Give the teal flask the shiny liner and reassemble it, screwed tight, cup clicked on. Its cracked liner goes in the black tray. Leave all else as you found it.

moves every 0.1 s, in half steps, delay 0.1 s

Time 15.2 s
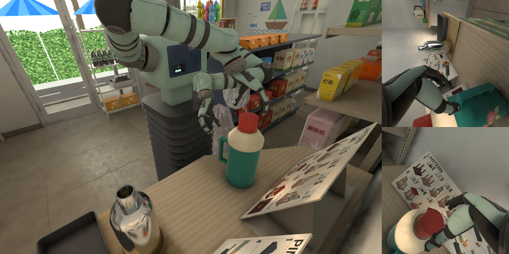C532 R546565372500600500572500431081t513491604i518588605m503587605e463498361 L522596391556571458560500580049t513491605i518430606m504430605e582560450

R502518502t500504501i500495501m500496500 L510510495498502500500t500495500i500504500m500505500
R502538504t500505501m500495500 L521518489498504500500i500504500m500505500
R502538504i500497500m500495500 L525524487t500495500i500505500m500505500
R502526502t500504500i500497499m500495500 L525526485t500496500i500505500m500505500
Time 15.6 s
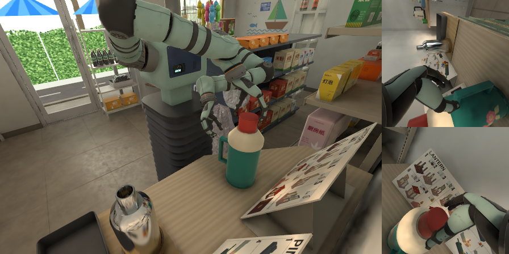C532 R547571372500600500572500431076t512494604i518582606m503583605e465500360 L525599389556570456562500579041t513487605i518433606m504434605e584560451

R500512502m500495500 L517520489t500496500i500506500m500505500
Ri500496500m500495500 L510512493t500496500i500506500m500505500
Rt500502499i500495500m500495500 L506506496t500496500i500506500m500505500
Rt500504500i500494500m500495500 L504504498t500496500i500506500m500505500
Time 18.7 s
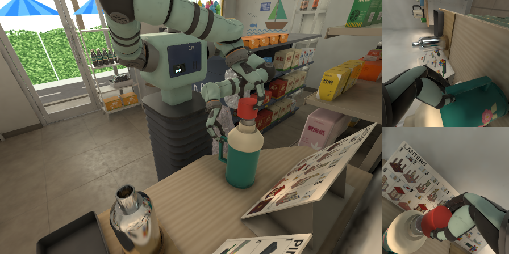C532 R543558368501600500546499411051t513508605i517572605m503572605e465493364 L529604386556570456562500579012t512474604i518450606m504449605e586561453

R428514424500554502500
R429534428500554502500t503543485
R439554437500552502500 L500498502
R445568443498552502500
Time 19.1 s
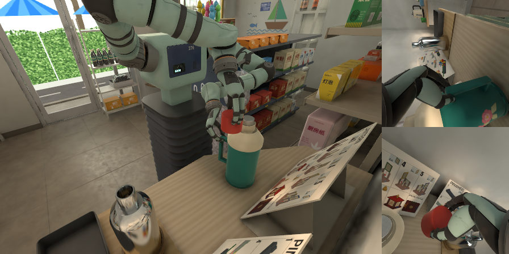C532 R528563352501600501507500400051t513508605i517572605m503572605e458493362 L529604386556570456562500579012t512474604i518450606m504449605e586560453

R449576447498554500500
R450578451500554500500
R450578451500552502500e505560478
R450580451498552502500e509564480
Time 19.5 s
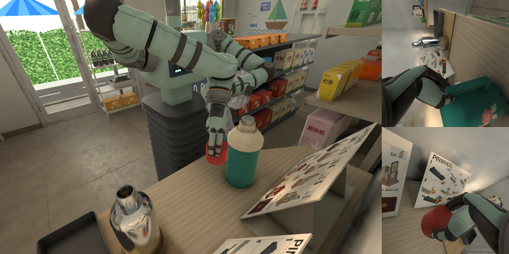C532 R517580340500600501467501406051t513508605i517572605m503572605e458502358 L529604386556571456562500579012t512474604i518450606m504449605e586560453

R456586458498552500500
R464590466498552500500
R475594477498552500500
R483598485498550500500
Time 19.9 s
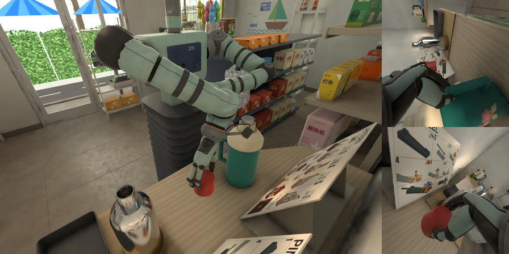C532 R508601330500600500432500427051t513508605i517572605m503572605e461516354 L529604386556571456562500579012t512474604i518450606m504449605e586561453

R490602494500550500500
R498600500498550498500
R500588504498542498500
R500570504500530500500
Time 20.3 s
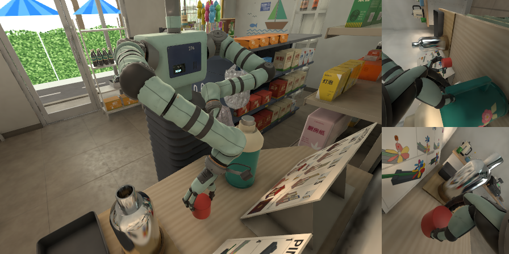C532 R507624329500600500409500458051t513508605i517572605m503572605e469536356 L529604386556571456562500579012t512474604i518450606m504449605e586561453

R500546504498516500500
R500524504
R500508502
hold
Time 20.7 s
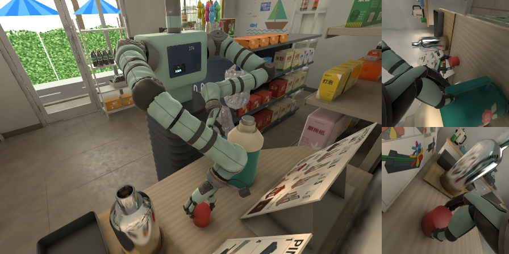C532 R507633329500600500405500468051t512508604i517572605m503572605e473547359 L529604386556571456562500579012t512474604i518450606m504449605e586561453

hold
Rt501523496i500484498m501492499
R500496502t501500500i500499500m500499500
Rt500499500i500501500m500501500
Rt500499500i500502500m500502500
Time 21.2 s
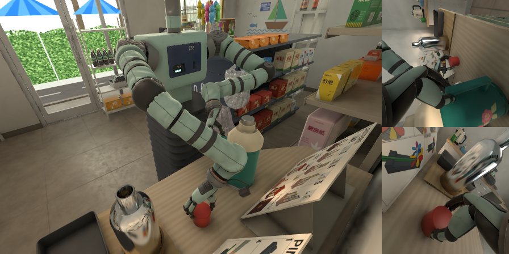C532 R507633329500600500405500468053t512507604i518572605m503573605e473547359 L529604386556570456562500579012t512474604i518450606m504449605e586561453

Rt500499500i500502500m500502500
R500494502500502500500t500499500i500503500m500503500 Li498529484m500513494
R500482502500514500500t500491499i500508500m500508500
R500466502500530500500t500491499i500510500m500510500
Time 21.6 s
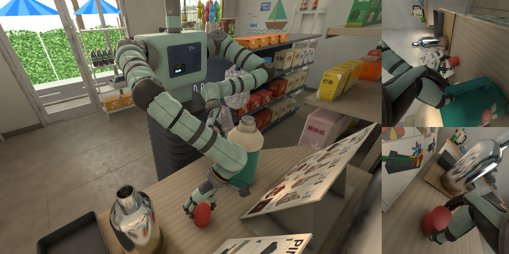C532 R507633329500600500405500468058t512504604i518575605m503575605e473547359 L529604386556571456562500579012t512474604i518450606m504449605e586561453

R500442502500546500500t500494500i500506500m500507500
R500418504500556500500i500501500m500501500
R506402508500560500500t500501501i500497500m500497500
R509394512500562500500
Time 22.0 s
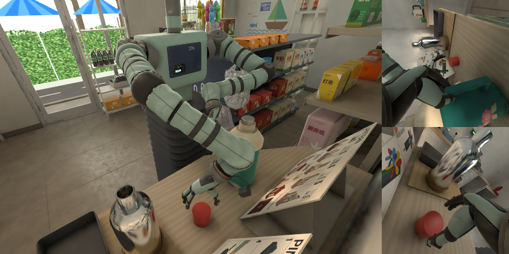C532 R507621329500600499400500500074t512496604i518583605m503584605e474541358 L529604386556571456562500579012t512474604i518450606m503449605e586561453

R517394523502562500500
R524396531502562500500
R534402540502564500500e504470502
R540408548502564500500
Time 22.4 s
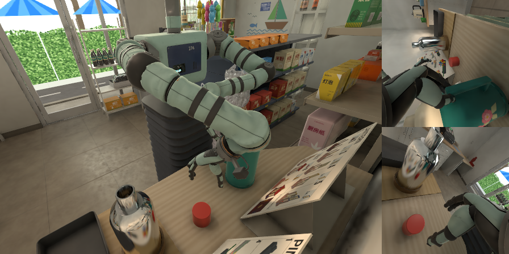C532 R511598333500600499411501546070t512498605i518581605m503581605e474529357 L529604386556570456562500579012t512474604i518450606m503449605e586561453

R543414552502562500500
R547418554502562500500
R549420557502562500500
R551422559502562500500
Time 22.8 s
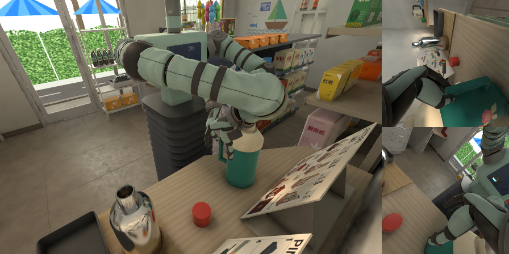C532 R521580343500600499443501582070t512498605i518581605m503581605e472524357 L529604386556571456562500579012t512474604i518450606m503449605e586561453

R555432565502562500500
R561446571502562500500
R568466578500564498500
R570488580500564498500
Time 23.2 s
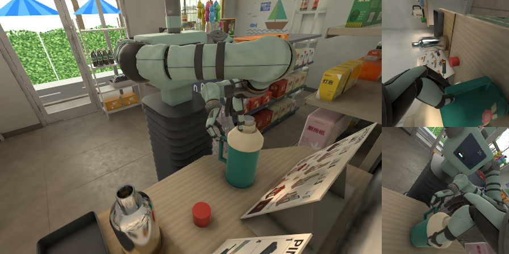C532 R533565357500600499486501599070t512498605i518581605m503581605e471526356 L529604386556570456562500579012t512474604i518450606m503449605e586561453

R559512567502562498500
R544534550502562498500e492576502
R525550529502552498500
R507556510502538496500
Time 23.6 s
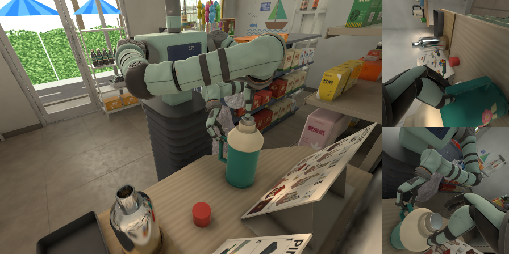C532 R546568371499600499534501594070t512498605i518581605m503581605e471539357 L529604386555571456562500579012t512474604i518450606m503449605e586561453

R500548504500520496500
R498534502500506498500
R500516502
hold
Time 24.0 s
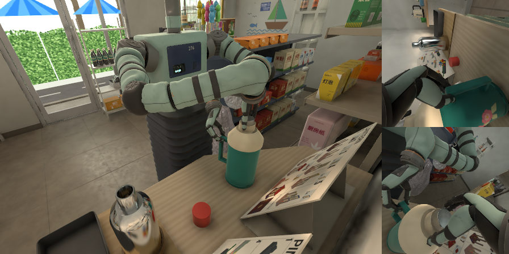C532 R547578372500600500550500587070t512498605i518581605m503581605e467548357 L529604386556570456562500579012t512475604i518450606m503449605e586561453

hold
hold
R498502502t500504500i500495500m500495500
R498504502
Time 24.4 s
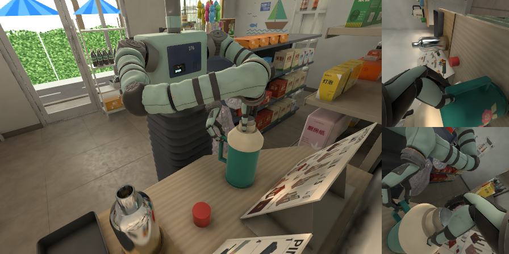C532 R547579372500600500550500587070t512498605i518581605m503581605e467549357 L529604386556570456562500579012t512475604i518450606m503449605e586561453

Ri500495500m500495500
Rt500504500i500495500m500495500
Rt500504500i500495500m500495500
Ri500495500m500495500
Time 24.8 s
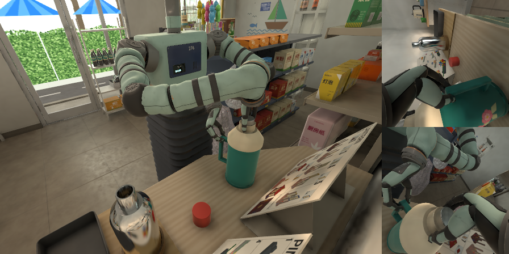C532 R547580372500600500550500587059t512503605i518574605m503574605e467549357 L529604386556570456562500579012t512474604i518450606m503449605e586561453

Rt500504500i500495500m500495500
Rt500504500i500495500m500495500
Ri500495500m500495500
Rt500504500i501500500m500495500
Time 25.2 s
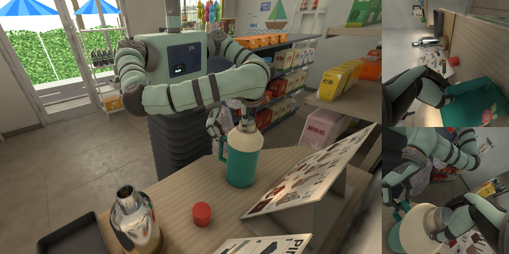C532 R547580372500600500550500587048t512507605i518568605m503568605e467549357 L529604386556570456562500579012t512474604i518450606m503449605e586561453

Rt501500500i500499500m501500500
Rt501516498i500489499m500495499
R498498502t502532493i499478496m500490497
Rt504543486i499472492m500485496
hold
Rt504543485i499470491m501483496
R500496502500498500500
R500496504500482500500
R500498504500460500500
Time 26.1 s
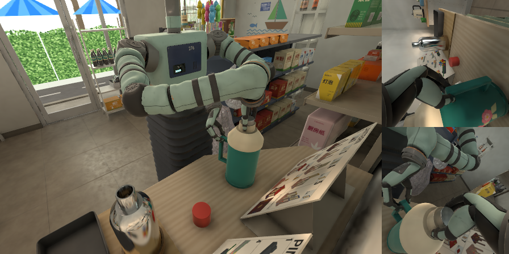C532 R547580372500600500549500587043t512510605i517567605m503566605e467549357 L529604386556570456562500579012t512475604i518450606m503449605e586561453

R500498502498430502500
R500498502498406502500
R500498504500396500500t496542484i502469490m502485495
R500498502500394500500
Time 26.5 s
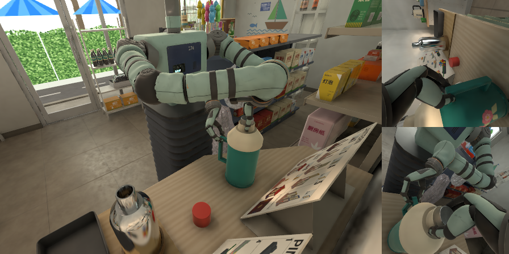C532 R547580372500600500502500600043t519510605i515567605m502564605e479539360 L529604386556570456562500579012t513474604i518450606m503449605e585561453

R498498502498396500500
R498496502498396500500
R500496502498394500500
R500496502498394500500t502543485i500471491
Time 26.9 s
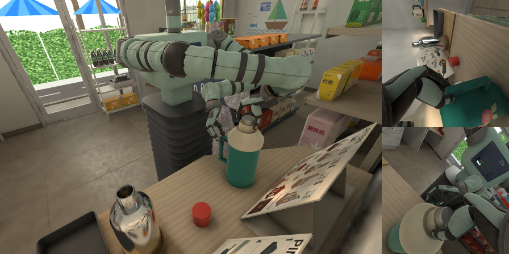C532 R547580372500600501430500571043t512510604i517566605m503565605e496525372 L529604386556570456562500579012t513474604i518450606m503449605e586561453

R500496504498394500500
R498496504498394500500
R496496502498394500500e494464502
R498496502498394500500 Li498530483m501513494
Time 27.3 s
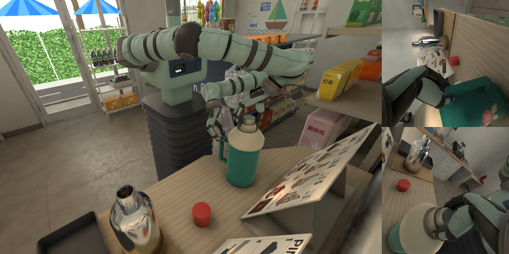C532 R547579372500600500400500499043t510510604i519566605m503566605e501516380 L529604386556570456562500579012t513474604i518450606m503449605e586561453

R498496504500396500500
R496496504500396500500
R498496502500396498500t507542485m500483495
R498498502502398500500e452478466
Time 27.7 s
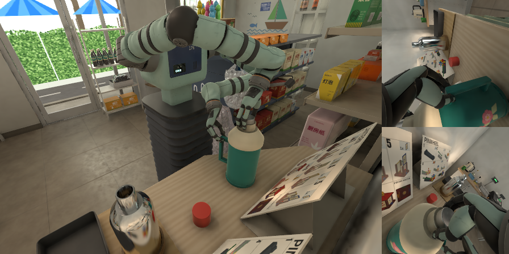C532 R547579372500600499432499426043t509510604i519566605m504566605e496507377 L529604386555571456562500579012t513474604i518450606m503449605e586561453

R498498502502398500500
R496496502502398500500
R496496502500396500500
R498498502502396498500
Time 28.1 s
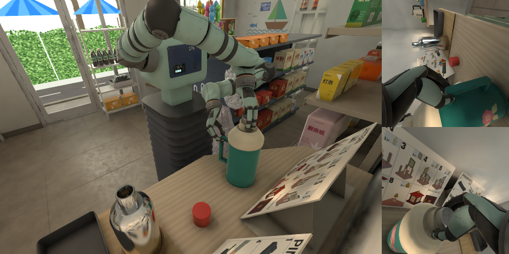C532 R547579372499600500506500400043t511510604i519566605m503566605e484502369 L529604386555571456562500579012t513474604i518450606m503449605e586561453

R498498502502398498500
R496498500502398500500
R496498500502396500500t506543485
R498498502502404498500
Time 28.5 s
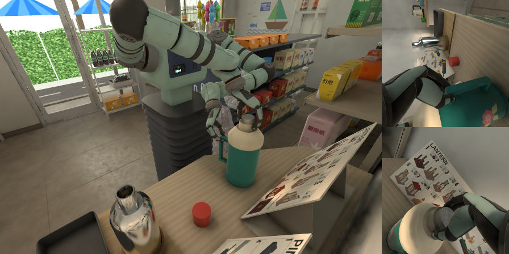C532 R547579372499600499576500435043t511510604i519566605m503566605e468503360 L529604386556571456562500579012t513474604i518450606m503449605e586561453

R498498500502442498500
hold
hold
R500498502
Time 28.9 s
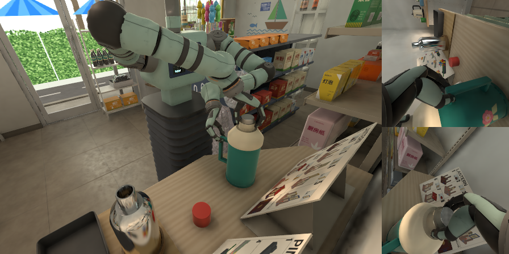C532 R547579372501600499597499476043t513510605i519566605m503565605e459505357 L529604386556571456562500579012t513474604i518450606m503449605e586561453

Rt503534491i498477494m501488496
R498498500502508500500t501512499i499492499m500496499
R498498500502514500500t500499500i500501500m500501500
Ri501501500
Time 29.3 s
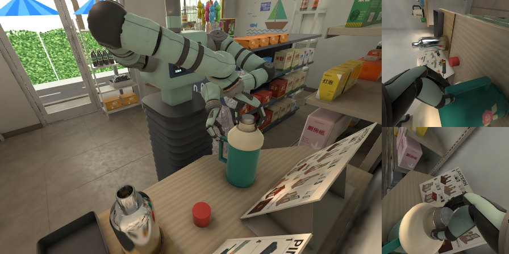C532 R547579372501600499597499474044t512509605i518567605m503566605e459505357 L529604386556571456562500579012t513474604i518450606m503449605e586561453

R498498502500506502500t501499500i501502500m500501500
R498496504500510502500t501498500i500502500m500502500
R498494506500522500500t501494499i500505500m500505500
R498496506502556500500t500492500i499511500m500511500
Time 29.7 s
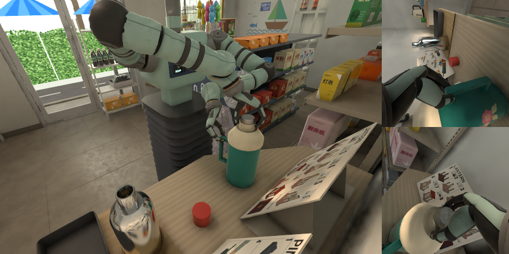C532 R547579372500600500594500467050t512507605i519570605m503569605e460505357 L529604386556570456562500579012t513474604i518450606m503449605e586561453

R498496504500590500500t500492500i499513500m500514499
R502496502498604500500t500496500i499508500
R502496502498606500500i499500500m500502500
R500496504498604502500t500501500i499496500m500497500
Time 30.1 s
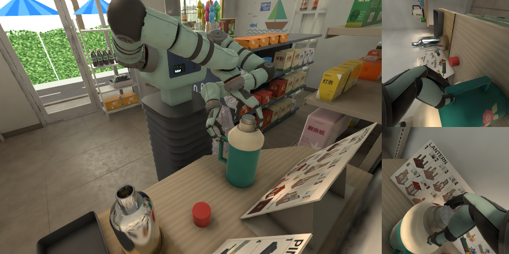C532 R547579372500600501560500420071t513499604i518583605m503582605e471502362 L529604386556570456562500579012t513474604i518450606m503449605e586561453

R500496504498606502500 Lt505462479
R500496502498606500500m500497500
R500496502500604500500
R498498504500606502500e554532533
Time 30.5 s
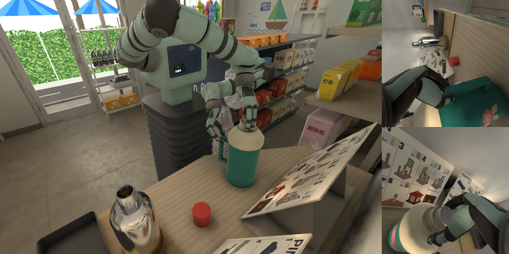C532 R547578372501600500484500401067t513500604i517579605m503579605e488502372 L529604386556570456562500579012t513474604i518450606m503449605e586561453

R498498504500606502500
R500498502498604500500
R498498502498602500500
R498498502500602500500
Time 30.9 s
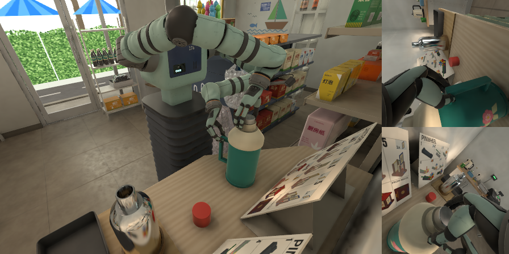C532 R547578373500600500417500445066t513500604i517579605m503579605e498509378 L529604386556570456562500579012t513474604i518450606m503449605e586561453

R498498502500602500500
R498498502500602500500
R498498502500604500500
R496498500500604500500e474548463
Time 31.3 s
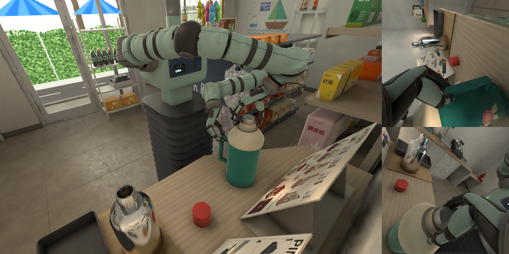C532 R547578373500600500402500521066t513500604i517579605m503579605e501517379 L529604386556571456562500579012t513474604i518450606m503449605e586561453

R496500500500602500500
R494500500500602498500
R496498502500602498500
R496496502500604498500
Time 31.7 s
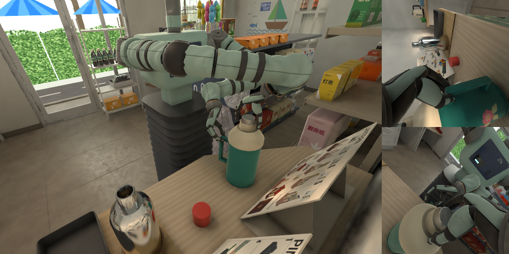C532 R547579373499600500448500585066t513500604i517579605m503578605e492528368 L529604386556570456562500579012t513474604i518450606m503449605e585560454

R498498502500606498500e410578453
R500496502500606498500
R498496500500596496500
R500494500500558496500
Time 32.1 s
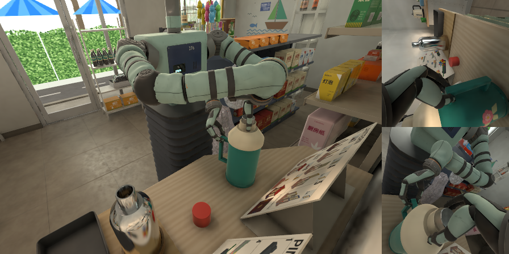C532 R547579373498600500526501597066t513500604i517579605m503578605e473543358 L529604386556571456562500579012t512474604i518450606m503449605e586561453

R500494502500520496500
hold
hold
R502500504t500503500i500498500m500497500
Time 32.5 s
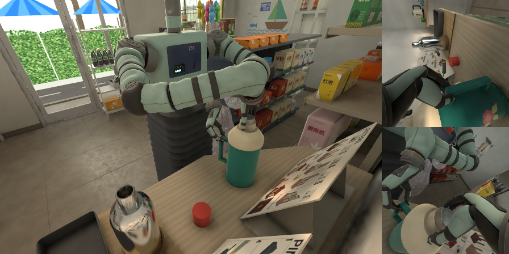C532 R547578372500600500550500586066t513500604i517579605m503578605e467548357 L529604386556570456562500579012t512474604i518450606m503449605e586561453

R502502504t500506500i500495500m500495500
R502502502m500495500
Rt500505500i500495500m500495500
Rt500505500i500495500m500495500
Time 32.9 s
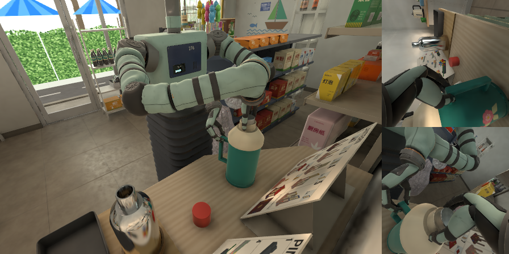C532 R547579373500600500550500587058t513504604i517575605m503574605e467548357 L529604386556570456562500579012t512474604i518450606m503449605e586561453

Rt500505500i500495500m500495500
Rt500505500i500495500m500495500
Rt500499500i500495500m500495500
Rt500499500i500495500m500498500
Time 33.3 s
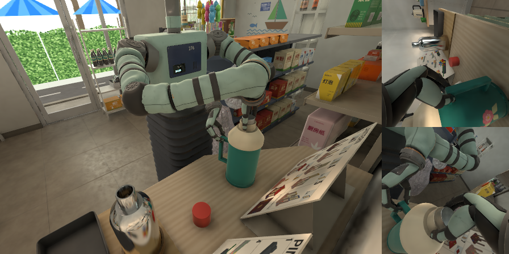C532 R547579373500600500550500587049t513508604i517569605m503569605e467548357 L529604386556570456562500579012t512474604i518450606m503449605e586561453

Rt501516498i500491499m500496499
Rt502534493i500482497m500491498
Rt504545485i500474493m501486496
hold
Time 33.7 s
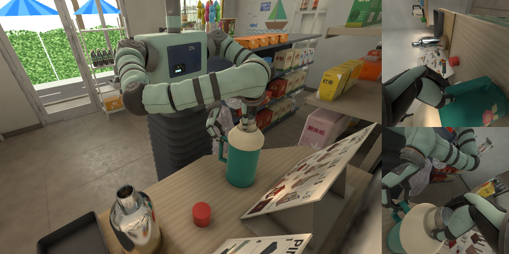C532 R547579373500600500550500587045t513510604i518567605m503567605e467549357 L529604386556570456562500579012t512474604i518450606m503449605e586561453

Rt504543484i498471492m501483496
R500496504500498500500i498471491
R500496504500480500500
R500496504500458500500
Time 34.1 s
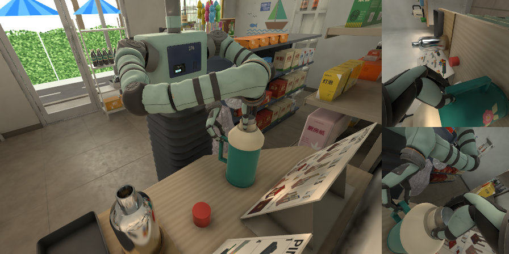C532 R547579373500600500548500588043t513511605i519567605m503567605e467548357 L529604386556570456562500579012t513474604i518450606m503449605e586561453

R500496504500432502500
R500496504498408502500
R500496504498398500500 Lt504462479i498531482
R500496504500396500500
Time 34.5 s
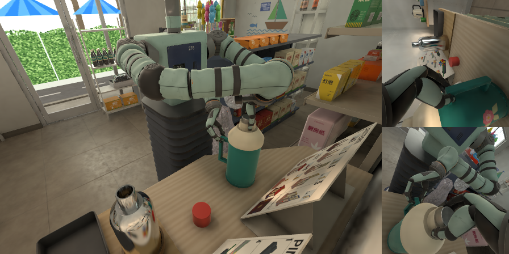C532 R547579373500600500492500600043t513511605i520566605m503567605e479538360 L529604386556570456562500579012t513474604i518450606m503449605e586561453

R500496504500394500500
R500496504498396500500
R500496504496396500500
R498496504498396500500
